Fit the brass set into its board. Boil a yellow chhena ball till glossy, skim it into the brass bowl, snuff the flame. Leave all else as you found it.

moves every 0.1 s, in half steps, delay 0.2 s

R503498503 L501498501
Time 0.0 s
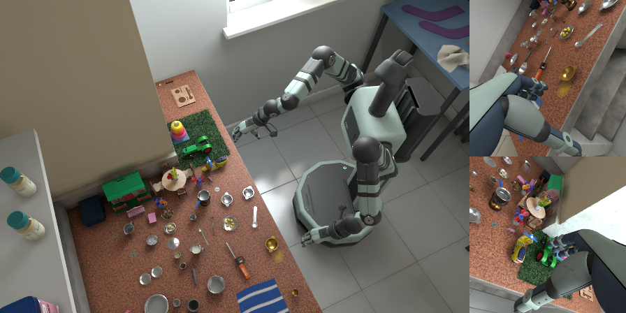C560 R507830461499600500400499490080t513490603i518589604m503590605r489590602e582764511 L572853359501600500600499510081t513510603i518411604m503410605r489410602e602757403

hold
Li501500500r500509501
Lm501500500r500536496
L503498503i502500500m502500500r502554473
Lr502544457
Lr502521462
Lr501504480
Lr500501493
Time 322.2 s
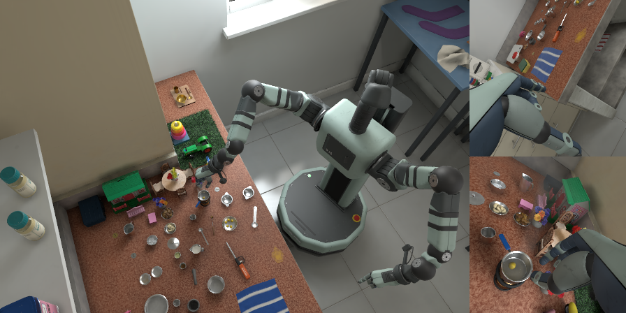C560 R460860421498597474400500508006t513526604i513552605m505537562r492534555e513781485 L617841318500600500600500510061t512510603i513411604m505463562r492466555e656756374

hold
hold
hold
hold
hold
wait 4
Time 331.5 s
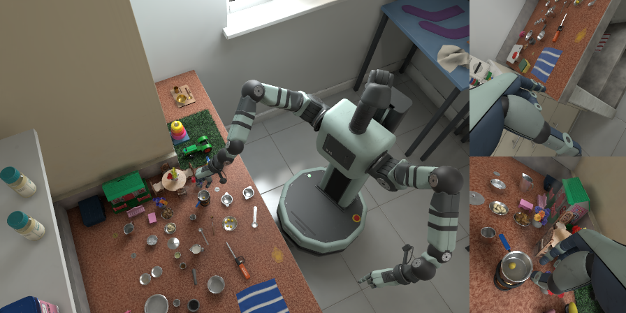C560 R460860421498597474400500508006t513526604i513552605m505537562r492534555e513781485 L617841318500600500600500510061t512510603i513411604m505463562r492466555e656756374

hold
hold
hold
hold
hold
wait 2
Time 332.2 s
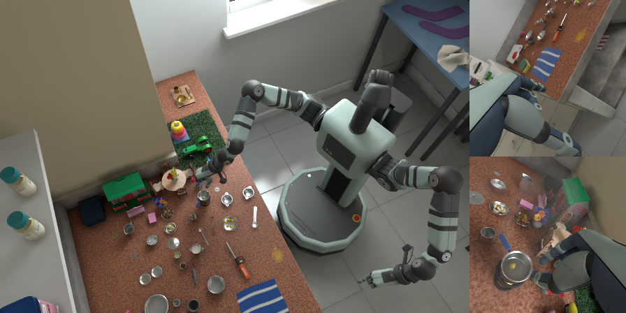C560 R460860421498597474400500508006t513526604i513552605m505537562r492534555e513781485 L617841318500600500600500510061t512510603i513411604m505463562r492466555e656756374

hold
hold
hold
hold
hold
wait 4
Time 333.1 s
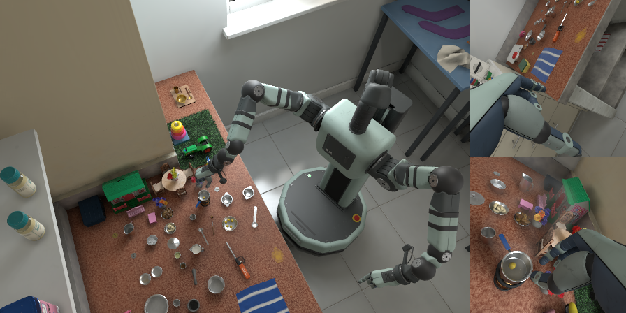C560 R460860421498597474400500508006t513526604i513552605m505537562r492534555e513781485 L617841318500600500600500510061t512510603i513411604m505463562r492466555e656756374

hold
hold
hold
hold
hold
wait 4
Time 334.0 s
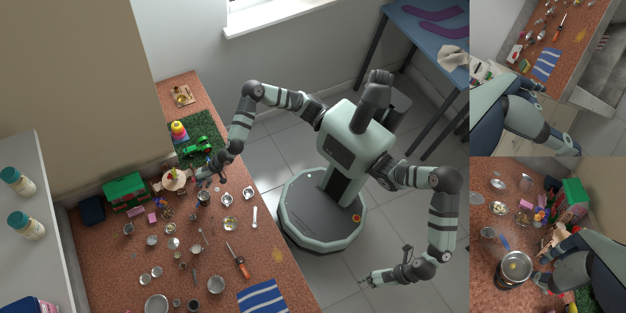C560 R460860421498597474400500508006t513526604i513552605m505537562r492534555e513781485 L617841318500600500600500510061t512510603i513411604m505463562r492466555e656756374

hold
hold
hold
hold
hold
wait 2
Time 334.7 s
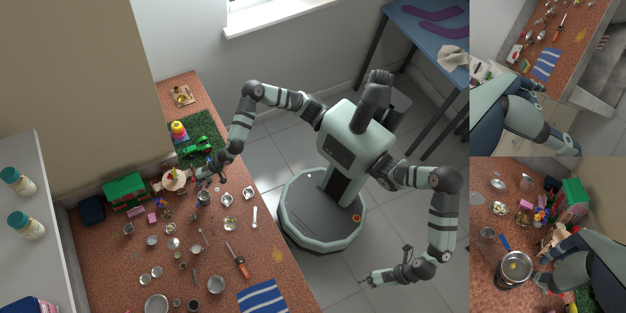C560 R460860421498597474400500508006t513526604i513552605m505537562r492534555e513781485 L617841318500600500600500510061t512510603i513411604m505463562r492466555e656756374

hold
hold
hold
hold
hold
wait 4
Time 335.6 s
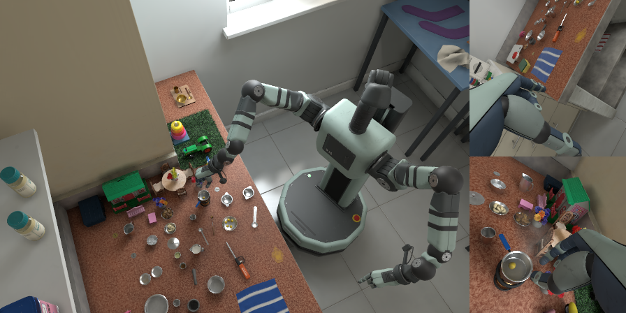C560 R460860421498597474400500508006t513526604i513552605m505537562r492534555e513781485 L617841318500600500600500510061t512510603i513411604m505463562r492466555e656756374

hold
hold
hold
hold
hold
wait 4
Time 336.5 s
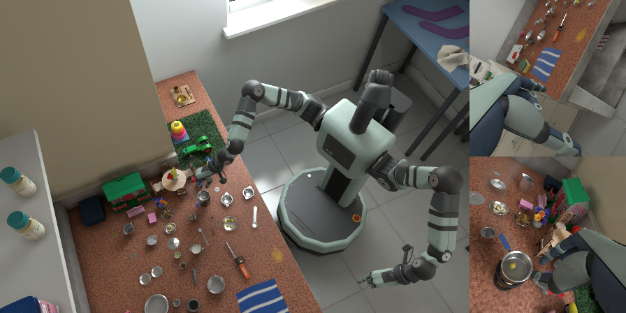C560 R460860421498597474400500508006t513526604i513552605m505537562r492534555e513781485 L617841318500600500600500510061t512510603i513411604m505463562r492466555e656756374

hold
hold
hold
hold
hold
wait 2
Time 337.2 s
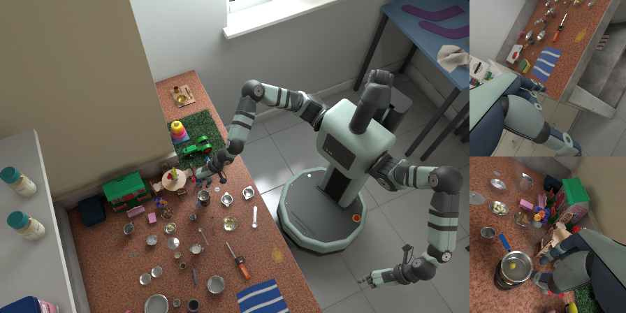C560 R460860421498597474400500508006t513526604i513552605m505537562r492534555e513781485 L617841318500600500600500510061t512510603i513411604m505463562r492466555e656756374

hold
hold
hold
hold
hold
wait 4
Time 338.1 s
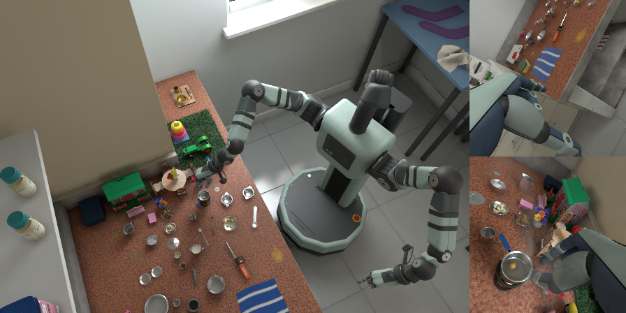C560 R460860421498597474400500508006t513526604i513552605m505537562r492534555e513781485 L617841318500600500600500510061t512510603i513411604m505463562r492466555e656756374

hold
hold
hold
hold
hold
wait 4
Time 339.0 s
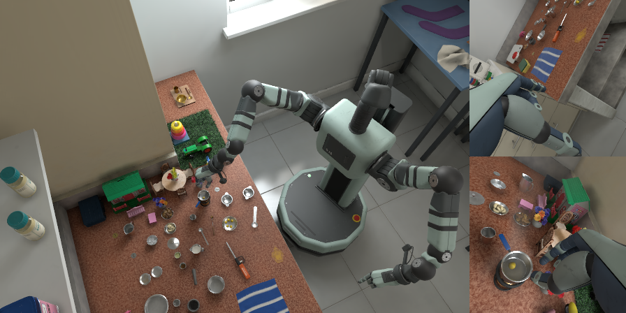C560 R460860421498597474400500508006t513526604i513552605m505537562r492534555e513781485 L617841318500600500600500510061t512510603i513411604m505463562r492466555e656756374

hold
hold
hold
hold
hold
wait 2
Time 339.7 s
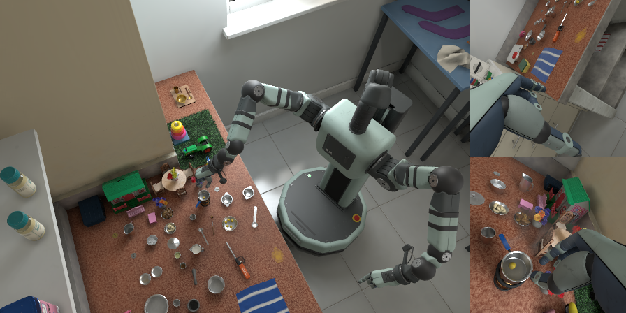C560 R460860421498597474400500508006t513526604i513552605m505537562r492534555e513781485 L617841318500600500600500510061t512510603i513411604m505463562r492466555e656756374

hold
hold
hold
hold
hold
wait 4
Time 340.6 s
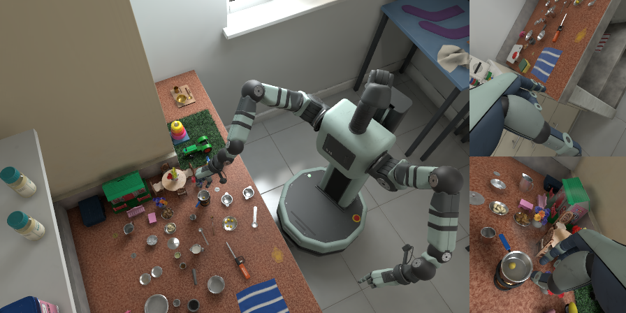C560 R460860421498597474400500508006t513526604i513552605m505537562r492534555e513781485 L617841318500600500600500510061t512510603i513411604m505463562r492466555e656756374

hold
hold
hold
hold
hold
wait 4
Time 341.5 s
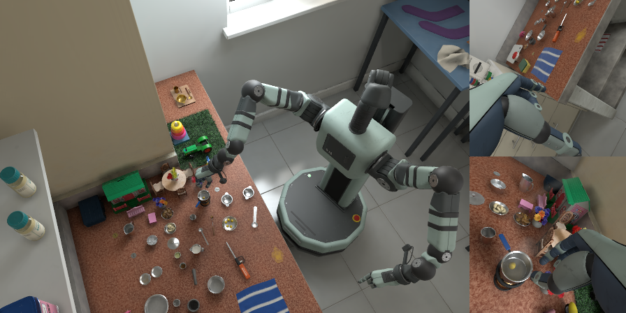C560 R460860421498597474400500508006t513526604i513552605m505537562r492534555e513781485 L617841318500600500600500510061t512510603i513411604m505463562r492466555e656756374

hold
hold
hold
hold
hold
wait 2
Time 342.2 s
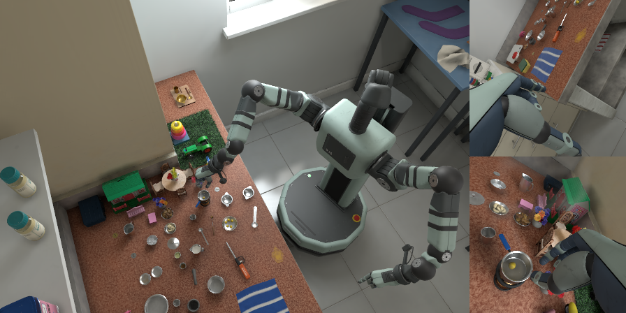C560 R460860421498597474400500508006t513526604i513552605m505537562r492534555e513781485 L617841318500600500600500510061t512510603i513411604m505463562r492466555e656756374

hold
hold
hold
hold
hold
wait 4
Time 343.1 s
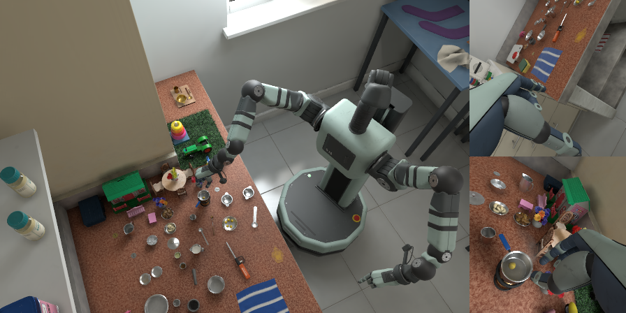C560 R460860421498597474400500508006t513526604i513552605m505537562r492534555e513781485 L617841318500600500600500510061t512510603i513411604m505463562r492466555e656756374

hold
hold
hold
hold
hold
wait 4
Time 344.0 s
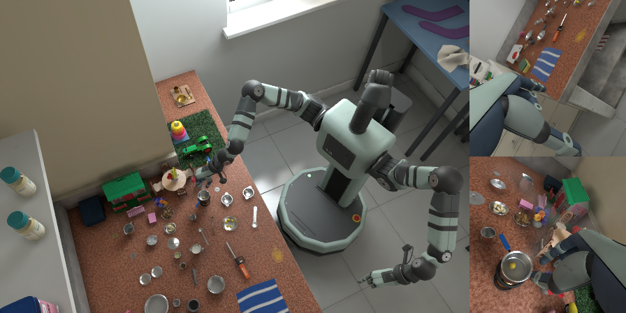C560 R460860421498597474400500508006t513526604i513552605m505537562r492534555e513781485 L617841318500600500600500510061t512510603i513411604m505463562r492466555e656756374

hold
hold
hold
hold
hold
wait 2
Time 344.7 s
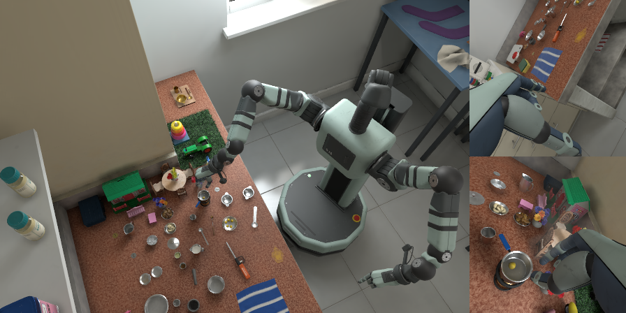C560 R460860421498597474400500508006t513526604i513552605m505537562r492534555e513781485 L617841318500600500600500510061t512510603i513411604m505463562r492466555e656756374

hold
hold
hold
hold
hold
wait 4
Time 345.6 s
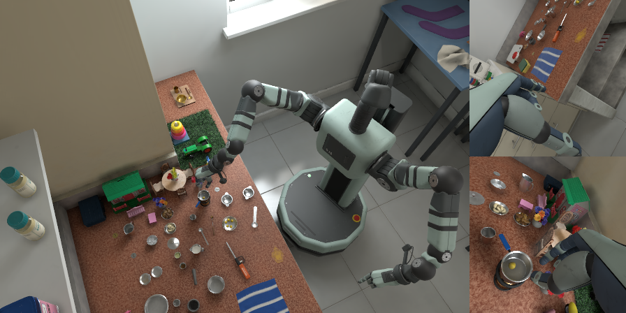C560 R460860421498597474400500508006t513526604i513552605m505537562r492534555e513781485 L617841318500600500600500510061t512510603i513411604m505463562r492466555e656756374

hold
hold
hold
hold
hold
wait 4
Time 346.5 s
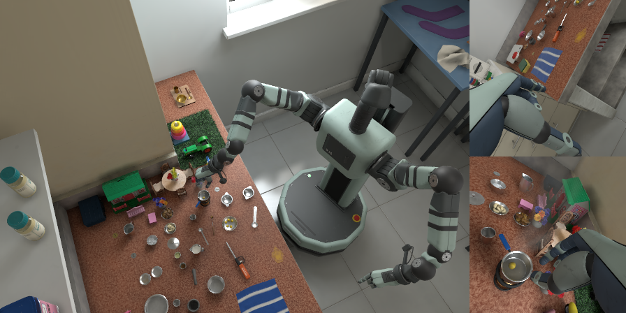C560 R460860421498597474400500508006t513526604i513552605m505537562r492534555e513781485 L617841318500600500600500510061t512510603i513411604m505463562r492466555e656756374

hold
hold
hold
hold
hold
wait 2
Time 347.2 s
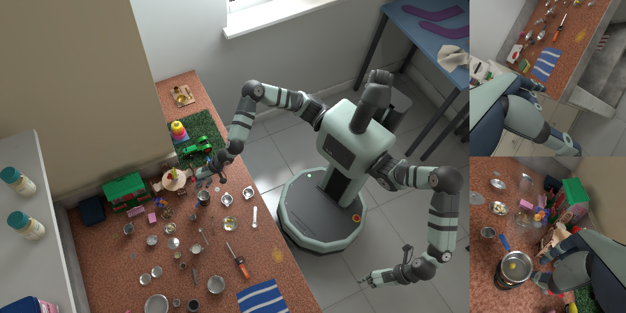C560 R460860421498597474400500508006t513526604i513552605m505537562r492534555e513781485 L617841318500600500600500510061t512510603i513411604m505463562r492466555e656756374

hold
hold
hold
hold
hold
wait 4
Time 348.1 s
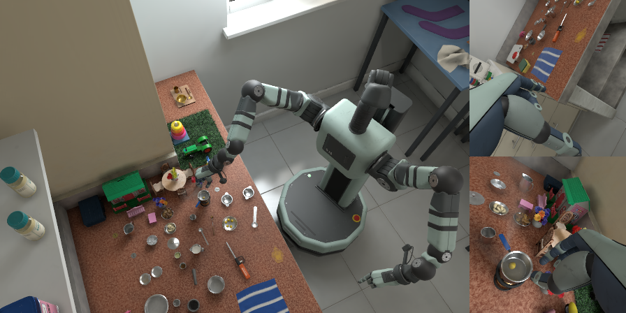C560 R460860421498597474400500508006t513526604i513552605m505537562r492534555e513781485 L617841318500600500600500510061t512510603i513411604m505463562r492466555e656756374

hold
hold
hold
hold
hold
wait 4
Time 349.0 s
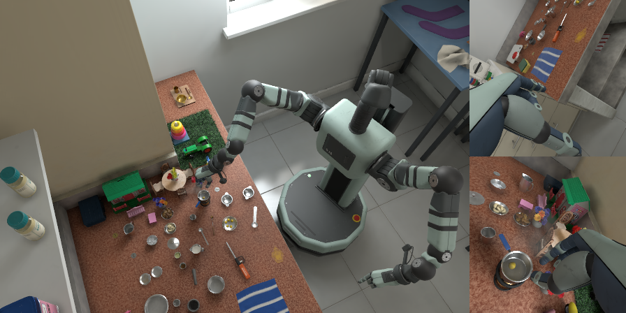C560 R460860421498597474400500508006t513526604i513552605m505537562r492534555e513781485 L617841318500600500600500510061t512510603i513411604m505463562r492466555e656756374

hold
hold
hold
hold
hold
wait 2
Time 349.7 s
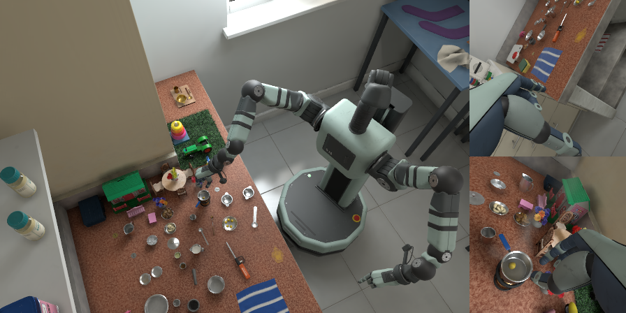C560 R460860421498597474400500508006t513526604i513552605m505537562r492534555e513781485 L617841318500600500600500510061t512510603i513411604m505463562r492466555e656756374

hold
hold
hold
hold
hold
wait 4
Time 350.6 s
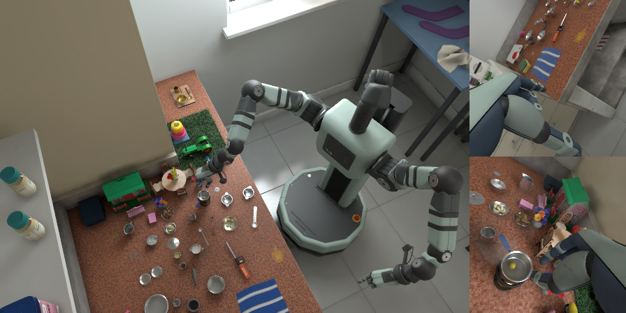C560 R460860421498597474400500508006t513526604i513552605m505537562r492534555e513781485 L617841318500600500600500510061t512510603i513411604m505463562r492466555e656756374

hold
hold
hold
hold
hold
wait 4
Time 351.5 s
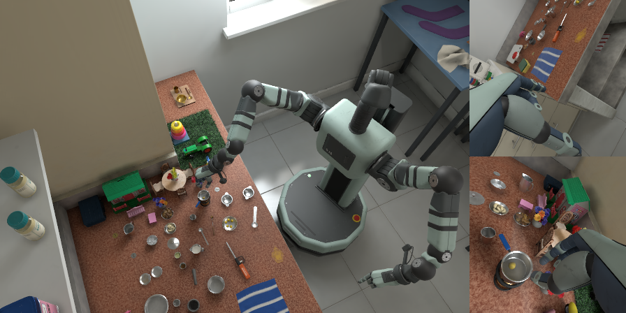C560 R460860421498597474400500508006t513526604i513552605m505537562r492534555e513781485 L617841318500600500600500510061t512510603i513411604m505463562r492466555e656756374

hold
hold
hold
hold
hold
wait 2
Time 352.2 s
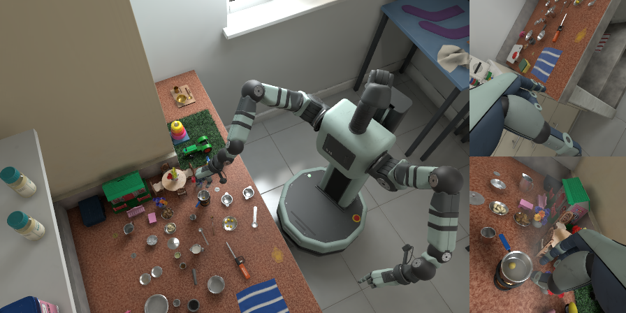C560 R460860421498597474400500508006t513526604i513552605m505537562r492534555e513781485 L617841318500600500600500510061t512510603i513411604m505463562r492466555e656756374

hold
hold
hold
hold
hold
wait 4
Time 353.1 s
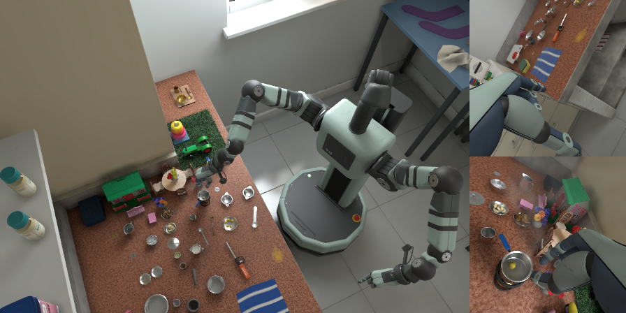C560 R460860421498597474400500508006t513526604i513552605m505537562r492534555e513781485 L617841318500600500600500510061t512510603i513411604m505463562r492466555e656756374

hold
hold
hold
hold
hold
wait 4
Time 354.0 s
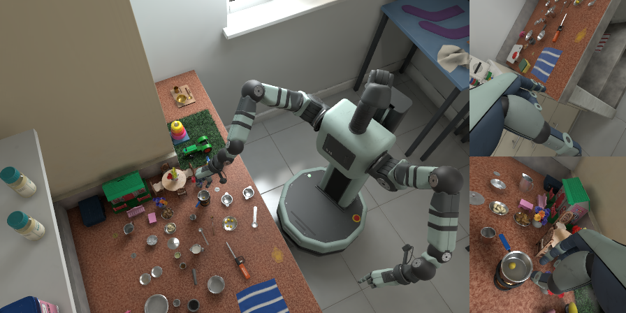C560 R460860421498597474400500508006t513526604i513552605m505537562r492534555e513781485 L617841318500600500600500510061t512510603i513411604m505463562r492466555e656756374

hold
hold
hold
hold
hold
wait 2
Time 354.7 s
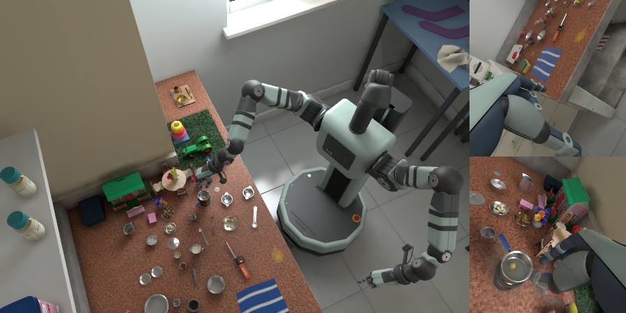C560 R460860421498597474400500508006t513526604i513552605m505537562r492534555e513781485 L617841318500600500600500510061t512510603i513411604m505463562r492466555e656756374

hold
hold
hold
hold
hold
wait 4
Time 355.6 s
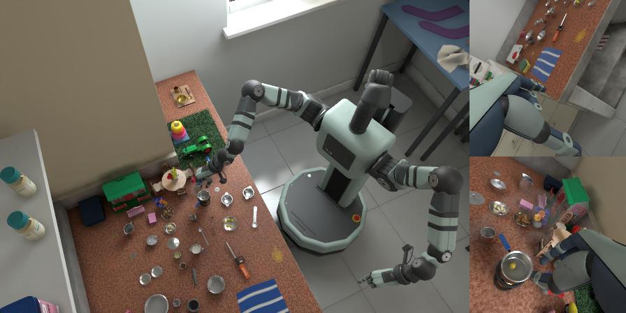C560 R460860421498597474400500508006t513526604i513552605m505537562r492534555e513781485 L617841318500600500600500510061t512510603i513411604m505463562r492466555e656756374

hold
hold
hold
hold
hold
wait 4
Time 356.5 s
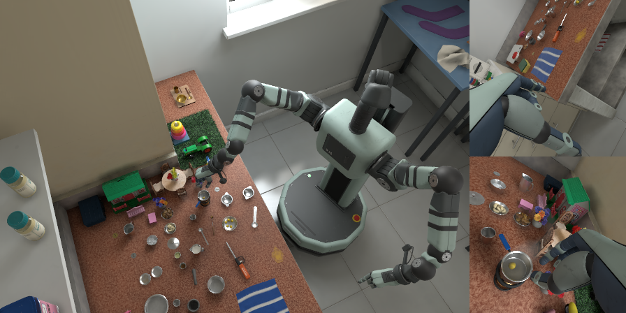C560 R460860421498597474400500508006t513526604i513552605m505537562r492534555e513781485 L617841318500600500600500510061t512510603i513411604m505463562r492466555e656756374

hold
hold
hold
hold
hold
hold
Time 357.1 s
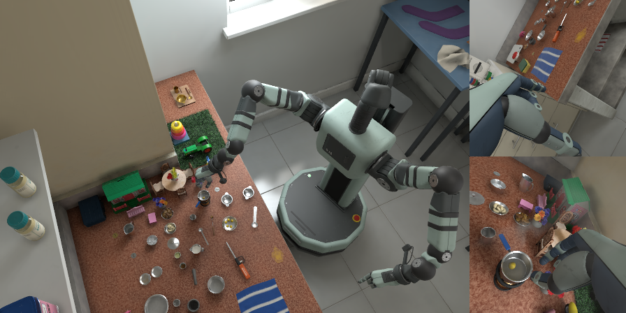C560 R460860421498597474400500508006t513526604i513552605m505537562r492534555e513781485 L617841318500600500600500510061t512510603i513411604m505463562r492466555e656756374

hold
hold
hold
hold
hold
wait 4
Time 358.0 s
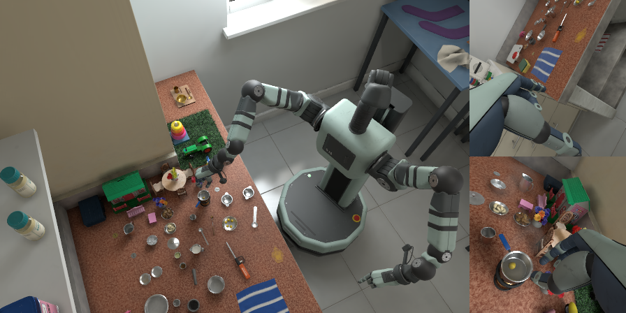C560 R460860421498597474400500508006t513526604i513552605m505537562r492534555e513781485 L617841318500600500600500510061t512510603i513411604m505463562r492466555e656756374

hold
hold
hold
hold
hold
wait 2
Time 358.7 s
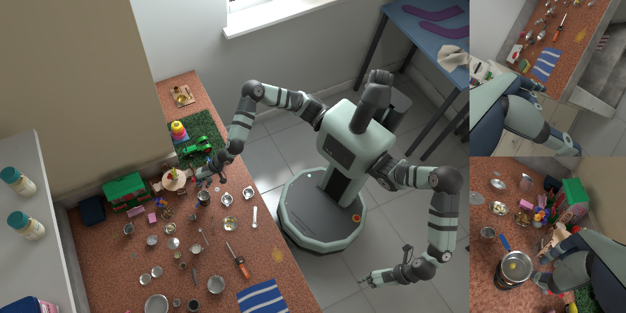C560 R460860421498597474400500508006t513526604i513552605m505537562r492534555e513781485 L617841318500600500600500510061t512510603i513411604m505463562r492466555e656756374

hold
hold
hold
hold
hold
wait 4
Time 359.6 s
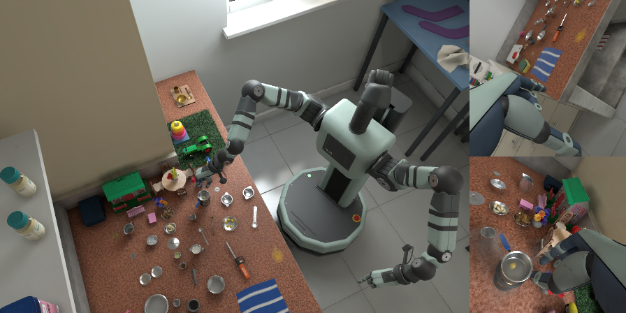C560 R460860421498597474400500508006t513526604i513552605m505537562r492534555e513781485 L617841318500600500600500510061t512510603i513411604m505463562r492466555e656756374

hold
hold
hold
hold
hold
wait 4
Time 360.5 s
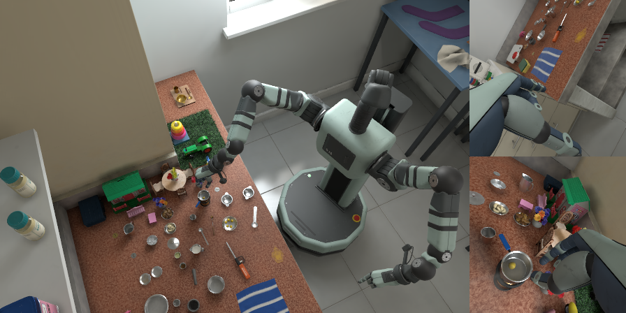C560 R460860421498597474400500508006t513526604i513552605m505537562r492534555e513781485 L617841318500600500600500510061t512510603i513411604m505463562r492466555e656756374

hold
hold
hold
hold
hold
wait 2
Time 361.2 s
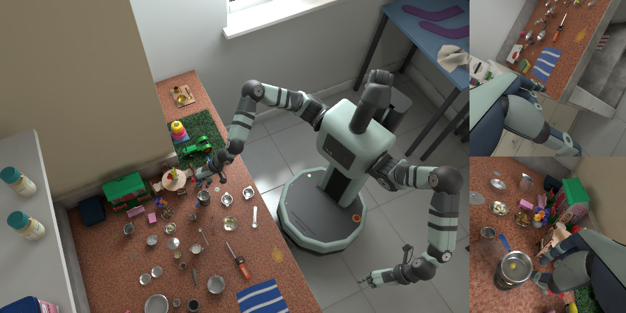C560 R460860421498597474400500508006t513526604i513552605m505537562r492534555e513781485 L617841318500600500600500510061t512510603i513411604m505463562r492466555e656756374

hold
hold
hold
hold
hold
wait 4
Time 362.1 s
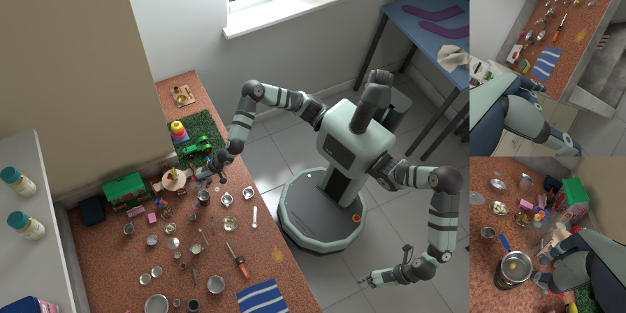C560 R460860421498597474400500508006t513526604i513552605m505537562r492534555e513781485 L617841318500600500600500510061t512510603i513411604m505463562r492466555e656756374

hold
hold
hold
hold
hold
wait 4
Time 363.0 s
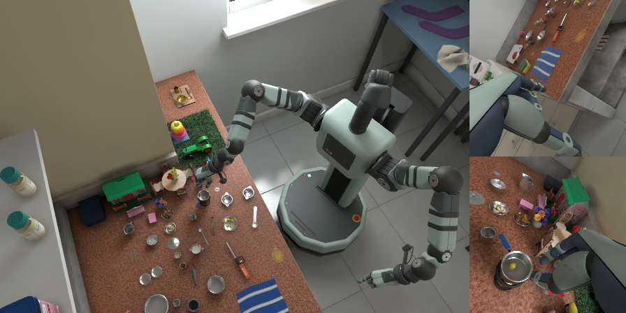C560 R460860421498597474400500508006t513526604i513552605m505537562r492534555e513781485 L617841318500600500600500510061t512510603i513411604m505463562r492466555e656756374

hold
hold
hold
hold
hold
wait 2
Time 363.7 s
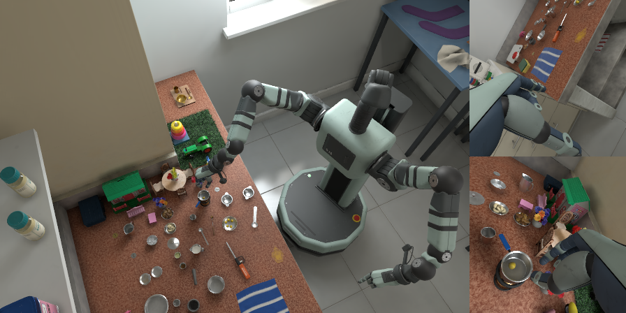C560 R460860421498597474400500508006t513526604i513552605m505537562r492534555e513781485 L617841318500600500600500510061t512510603i513411604m505463562r492466555e656756374

hold
hold
hold
hold
hold
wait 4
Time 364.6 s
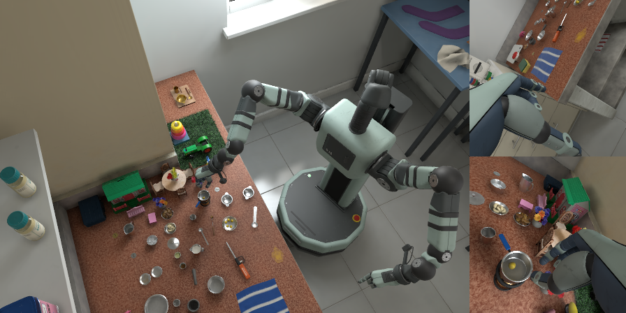C560 R460860421498597474400500508006t513526604i513552605m505537562r492534555e513781485 L617841318500600500600500510061t512510603i513411604m505463562r492466555e656756374

hold
hold
hold
hold
hold
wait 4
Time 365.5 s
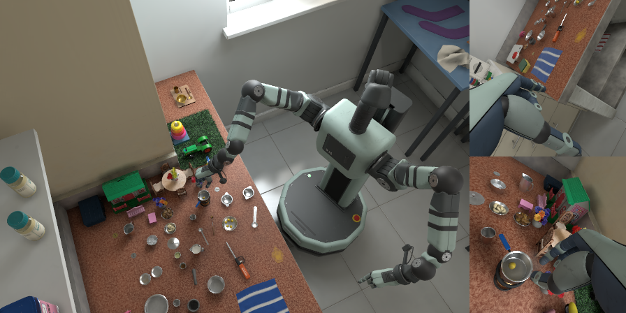C560 R460860421498597474400500508006t513526604i513552605m505537562r492534555e513781485 L617841318500600500600500510061t512510603i513411604m505463562r492466555e656756374

hold
hold
hold
hold
hold
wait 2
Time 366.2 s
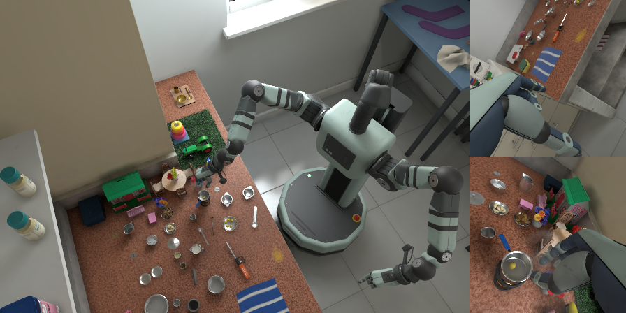C560 R460860421498597474400500508006t513526604i513552605m505537562r492534555e513781485 L617841318500600500600500510061t512510603i513411604m505463562r492466555e656756374

hold
hold
hold
hold
hold
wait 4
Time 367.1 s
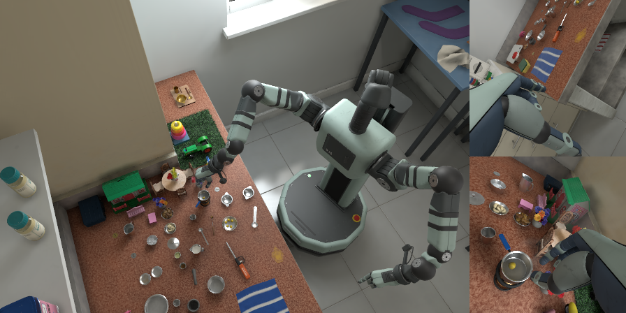C560 R460860421498597474400500508006t513526604i513552605m505537562r492534555e513781485 L617841318500600500600500510061t512510603i513411604m505463562r492466555e656756374

hold
hold
hold
hold
hold
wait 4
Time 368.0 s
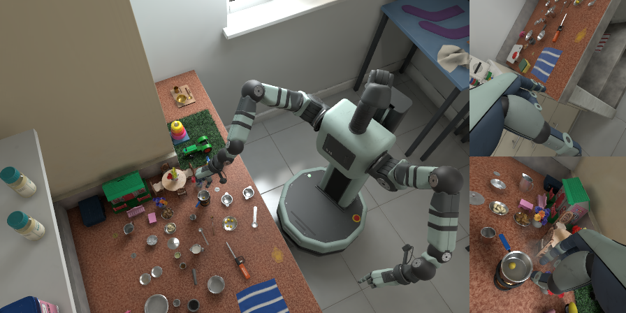C560 R460860421498597474400500508006t513526604i513552605m505537562r492534555e513781485 L617841318500600500600500510061t512510603i513411604m505463562r492466555e656756374

hold
hold
hold
hold
hold
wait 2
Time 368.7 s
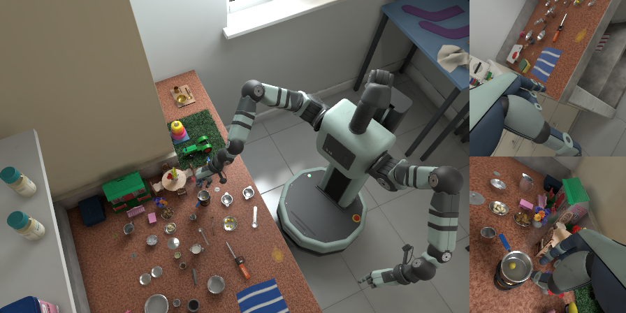C560 R460860421498597474400500508006t513526604i513552605m505537562r492534555e513781485 L617841318500600500600500510061t512510603i513411604m505463562r492466555e656756374

hold
hold
hold
hold
hold
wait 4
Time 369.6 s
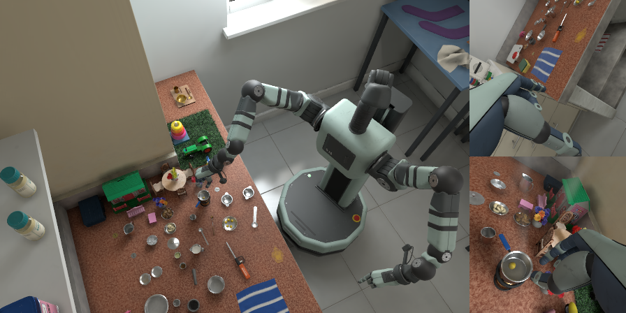C560 R460860421498597474400500508006t513526604i513552605m505537562r492534555e513781485 L617841318500600500600500510061t512510603i513411604m505463562r492466555e656756374

hold
hold
hold
hold
hold
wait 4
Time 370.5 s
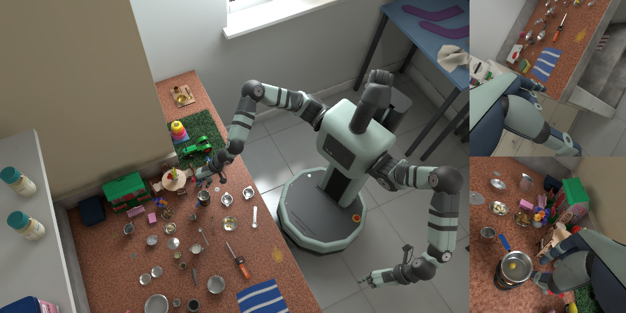C560 R460860421498597474400500508006t513526604i513552605m505537562r492534555e513781485 L617841318500600500600500510061t512510603i513411604m505463562r492466555e656756374

hold
hold
hold
hold
hold
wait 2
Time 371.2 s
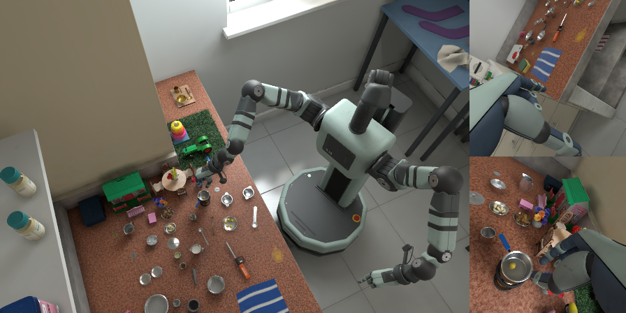C560 R460860421498597474400500508006t513526604i513552605m505537562r492534555e513781485 L617841318500600500600500510061t512510603i513411604m505463562r492466555e656756374

hold
hold
hold
hold
hold
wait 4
